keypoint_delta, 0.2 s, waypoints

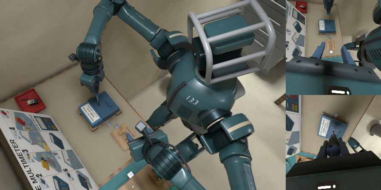R -128 761 493, 1 100 0, 29 0 96, 33. L 48 674 261, -30 71 64, 91 0 42, 52. Base. Camera 970, 8 85 52, 100 -10 0

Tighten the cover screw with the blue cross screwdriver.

R502504502500500534497500461 L500500500 B500500500
